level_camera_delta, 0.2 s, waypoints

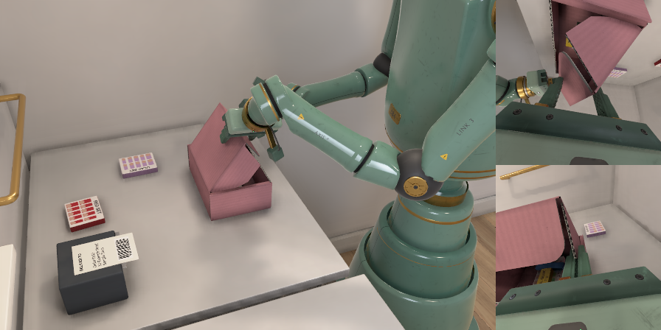R -64 612 1022, -90 27 -33, -35 -1 94, 2. L -21 545 895, -32 73 60, -92 -11 -36, 56. Base. Camera 712, 0 57 82, 100 0 0

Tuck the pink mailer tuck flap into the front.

R500501500500500499518 L499501499499500500487 B500500500
